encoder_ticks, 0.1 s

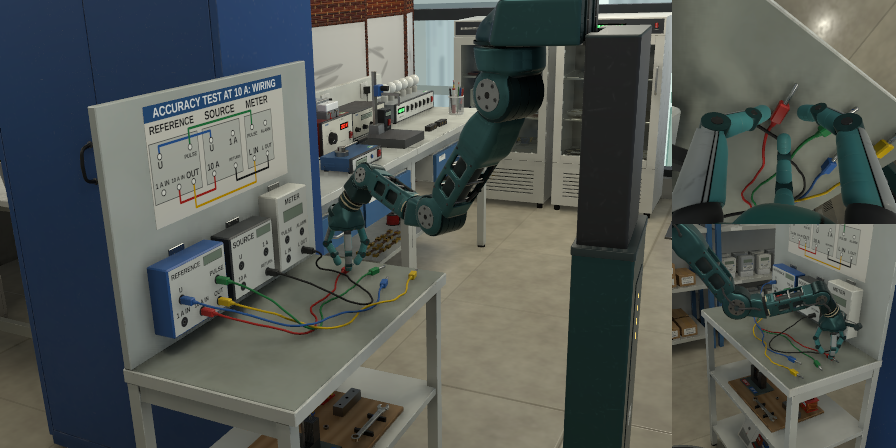R joints 31 29 76 19 -69 150, 544 -237 831, 1 0 -100, -100 4 -1, 38, tips 0 -27 152, 23 14 153, -23 14 153. Torso joints 676. Base. Camera -275 1485 1535, 42 -86 -30, -90 -43 -5
2399,2374,2917,2269,1258,3758,38,0,-27,152,23,14,153,-23,14,153,676,0,0,2048

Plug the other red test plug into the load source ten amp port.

2402,2377,2892,2283,1273,3732,38,0,-27,152,23,13,153,-23,13,153,676,0,0,2048
